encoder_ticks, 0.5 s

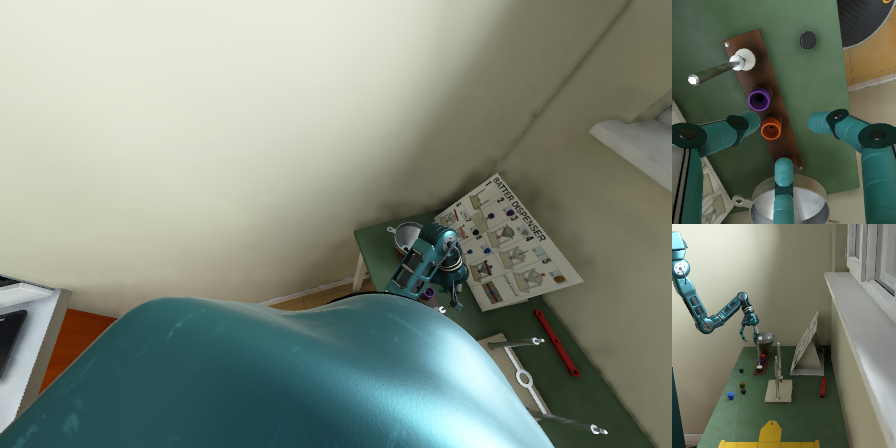R joints 8 12 110 -43 -111 -117, 421 -118 183, -1 0 -100, 2 100 0, 50, tips 0 -34 153, 29 17 152, -29 17 152. Torso joints 845. Base. Camera 91 35 875, 46 26 -85, 50 -87 0
2138,2187,3302,1559,789,720,50,0,-34,153,29,17,152,-29,17,152,845,0,0,2048

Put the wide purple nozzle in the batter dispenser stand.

2184,2247,3060,1571,840,954,50,0,-33,152,29,17,152,-29,17,152,845,0,0,2048
